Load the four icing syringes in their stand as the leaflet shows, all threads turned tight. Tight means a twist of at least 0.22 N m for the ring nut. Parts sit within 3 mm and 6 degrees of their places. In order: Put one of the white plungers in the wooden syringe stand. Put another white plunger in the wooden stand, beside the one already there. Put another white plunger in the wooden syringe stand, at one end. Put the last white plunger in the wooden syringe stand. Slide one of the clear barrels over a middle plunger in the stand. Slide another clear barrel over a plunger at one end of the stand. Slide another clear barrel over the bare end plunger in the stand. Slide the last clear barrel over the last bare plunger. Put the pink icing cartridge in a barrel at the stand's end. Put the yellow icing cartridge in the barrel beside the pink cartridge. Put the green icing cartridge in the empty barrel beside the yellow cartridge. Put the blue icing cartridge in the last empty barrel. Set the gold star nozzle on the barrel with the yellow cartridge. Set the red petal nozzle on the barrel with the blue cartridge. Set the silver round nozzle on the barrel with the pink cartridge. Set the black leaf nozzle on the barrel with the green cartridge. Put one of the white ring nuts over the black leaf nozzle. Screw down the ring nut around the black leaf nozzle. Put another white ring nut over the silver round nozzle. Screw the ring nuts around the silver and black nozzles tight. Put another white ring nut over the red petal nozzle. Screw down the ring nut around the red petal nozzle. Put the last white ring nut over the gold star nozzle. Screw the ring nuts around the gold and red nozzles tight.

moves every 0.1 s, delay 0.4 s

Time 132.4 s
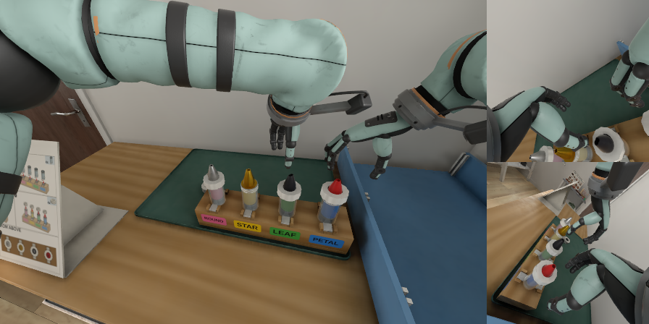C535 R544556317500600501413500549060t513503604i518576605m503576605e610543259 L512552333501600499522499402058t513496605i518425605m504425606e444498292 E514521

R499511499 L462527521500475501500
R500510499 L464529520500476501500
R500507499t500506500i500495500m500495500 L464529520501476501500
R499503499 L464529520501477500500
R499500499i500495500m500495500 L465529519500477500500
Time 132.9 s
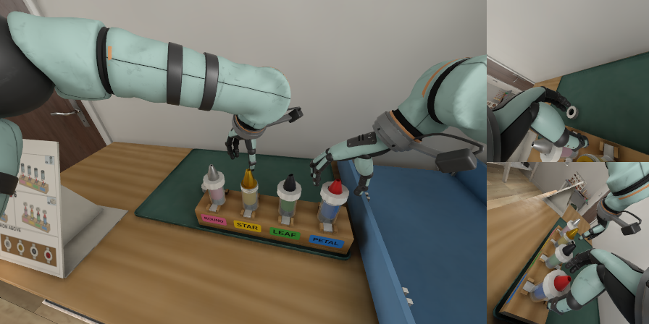C535 R541563315500600500413500549060t513503604i518576605m503576605e610547259 L491566345500600499565499424058t513496605i518425605m504425606e441501294 E514521

R499499499t500505500i500495500m500495500 L465528519500477501500
Rt500504500i500495500m500495500 L469527517501480501500
Rt500504500i500498500m500499500 L476525512501485500500
Rt501517498i499490499m500496500 L484521507501490500500
Rt502531493i499482497m500492499 L492514503501495500500
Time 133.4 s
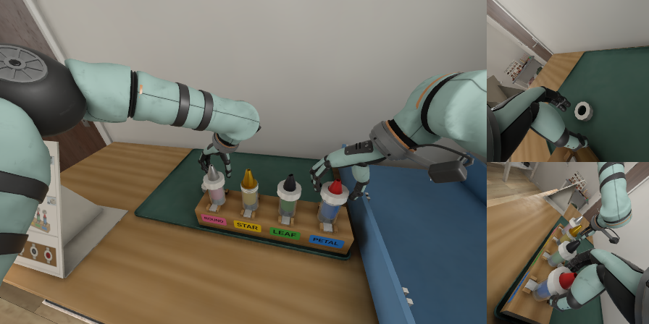C535 R541565315500600500413500549049t513509604i518570605m504570605e610548259 L472582357500600499592500460058t513496605i518425605m504425606e441510300 E514521

Rt503534491i499478496m500490498 L497507500
Rt503530492m500488498
Rt503524494i499482497m500490498 L500499499500500500500
Rt502519496i500486498m500493499
Rt502514498i500490499m501495499
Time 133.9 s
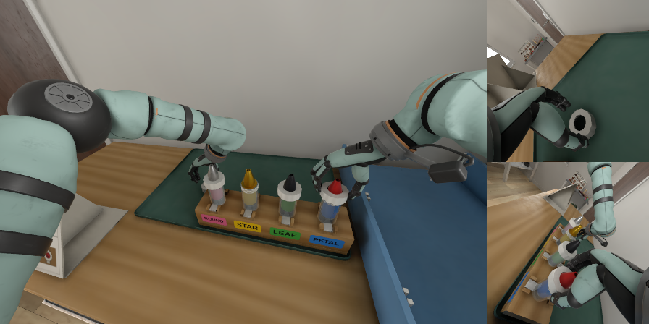C535 R541565315500600500413500549043t512513604i518568605m503568605e610548258 L464593361500600500597500476058t513496605i518425605m504425606e441517304 E514521

Rt501510499i500492499m501496499
Rt501508499i499494499m500497499
Rt501506499i499495499m500498499 L500498498
Rt501507500m500498500
Rt501511499i500493500m500497500
Rt501516498i500490499m500495499
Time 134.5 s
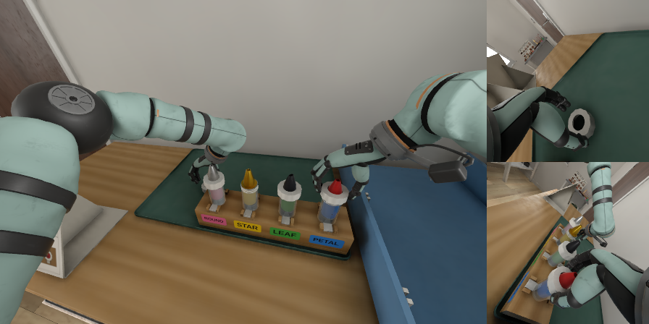C535 R541565315500600500413500549044t513511605i518568605m504567605e610548259 L464593361500600500597500476058t513496605i518425605m504425606e442517304 E514521

Rt501518497i500489499
Rt501517497
Rt501516498 L499503499
Rt501514498i499490499 L499509499t500499500i500502500m500502500
Rt501513498i499491499 L499511499t500494500i500505500m500505500
Rm500496499 L499510499t500491500
Rt501512498i500492499 L499506499t500497500i500505500m500505500
Lt500497500i500505500m500505500
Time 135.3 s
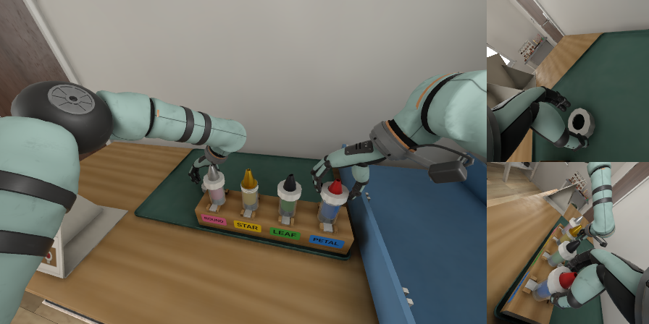C535 R541565315500600500413500549044t513512605i518568605m503567605e610548259 L464594361500600500597500476058t513496605i518425605m504425606e442518305 E514521

Lt500497500i500503500m500501500
Rt501514498i499491499 L500497498t501481497i500511499m500505499
L501491498t502467491i500519496m500509497
L502481497500501500500t503463488i499524495m500512497
L506468491500506500500t503466489i499525494m500514497
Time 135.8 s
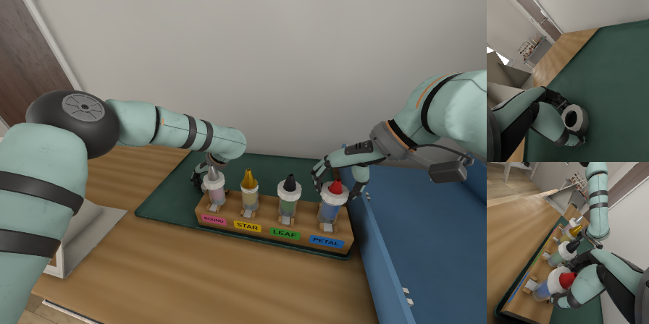C535 R541565315500600500413500549044t513511604i518568605m503567605e610548259 L464598361500600500597500476046t513490605i518431605m504432606e442520305 E514521

L512457485500511500500t503471492i499522496m500512498
L516452482500513500500t502476494i500518497m500510498
L518451481500514500500t501482496i500514498m500507498
L519452480500515500500t501487498i500510499m500505499
L519453480499516501500t501490498i499508499m500504499e495482486
